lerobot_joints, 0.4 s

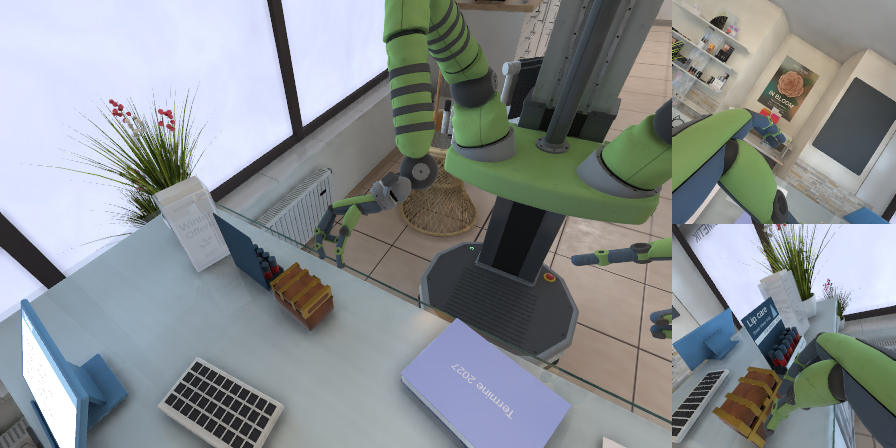R joints -4 34 2 122 58 -61 28, 702 -284 1018, 80 6 -60, 8 -100 0, 17, tips 16 15 147, 15 61 143, 6 35 79. L joints -19 22 -22 132 -18 -62 61, 671 145 1182, 64 -73 -24, -75 -55 -36, 118, tips 15 27 141, 23 -110 144, 6 -110 144. Torso joints 512. Camera 1057 37 1554, -56 -47 -68, -57 81 -9
{"right_j1.pos": -3.6, "right_j2.pos": 34.2, "right_j3.pos": 1.9, "right_j4.pos": 121.5, "right_j5.pos": 57.9, "right_j6.pos": -61.3, "right_j7.pos": 28.0, "right_grip.pos": 15, "right_thumb_x.pos": 16.3, "right_thumb_y.pos": 15.4, "right_thumb_z.pos": 146.6, "right_index_x.pos": 15.3, "right_index_y.pos": 60.9, "right_index_z.pos": 142.9, "right_middle_x.pos": 6.4, "right_middle_y.pos": 34.8, "right_middle_z.pos": 79.3, "left_j1.pos": -18.7, "left_j2.pos": 22.2, "left_j3.pos": -21.8, "left_j4.pos": 131.7, "left_j5.pos": -18.2, "left_j6.pos": -62.3, "left_j7.pos": 61.0, "left_grip.pos": 100, "left_thumb_x.pos": 15.1, "left_thumb_y.pos": 27.5, "left_thumb_z.pos": 140.9, "left_index_x.pos": 23.2, "left_index_y.pos": -110.2, "left_index_z.pos": 143.8, "left_middle_x.pos": 6.1, "left_middle_y.pos": -110.3, "left_middle_z.pos": 143.7, "t1.pos": 511.6}

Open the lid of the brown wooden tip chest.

{"right_j1.pos": -4.3, "right_j2.pos": 38.3, "right_j3.pos": 1.9, "right_j4.pos": 119.0, "right_j5.pos": 58.8, "right_j6.pos": -62.4, "right_j7.pos": 28.4, "right_grip.pos": 12, "right_thumb_x.pos": 15.3, "right_thumb_y.pos": 18.8, "right_thumb_z.pos": 146.6, "right_index_x.pos": 15.3, "right_index_y.pos": 60.6, "right_index_z.pos": 142.7, "right_middle_x.pos": 6.7, "right_middle_y.pos": 33.7, "right_middle_z.pos": 78.7, "left_j1.pos": -18.7, "left_j2.pos": 22.2, "left_j3.pos": -21.8, "left_j4.pos": 131.7, "left_j5.pos": -18.3, "left_j6.pos": -62.3, "left_j7.pos": 61.1, "left_grip.pos": 100, "left_thumb_x.pos": 15.1, "left_thumb_y.pos": 27.5, "left_thumb_z.pos": 140.9, "left_index_x.pos": 23.2, "left_index_y.pos": -110.2, "left_index_z.pos": 143.8, "left_middle_x.pos": 6.1, "left_middle_y.pos": -110.3, "left_middle_z.pos": 143.7, "t1.pos": 511.6}
